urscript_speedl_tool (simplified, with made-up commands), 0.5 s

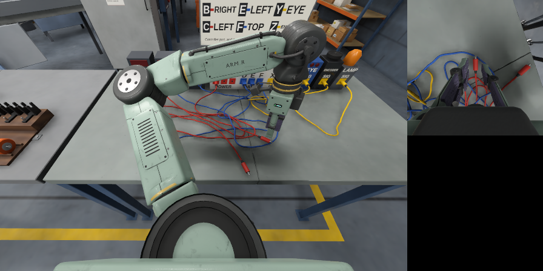R 221 362 313, 11 99 -7, -54 0 -84, 27. Base. Head 0 52. Camera 428, 0 78 62, 100 0 0

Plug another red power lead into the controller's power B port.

speedl(in_tool([-0.033, 0.005, 0.066, 0.01, 0.01, -0.04]), a=5)
rq_move(210)
set_base([0.000, 0.000, 0.000])
set_head([0.00, 0.00])
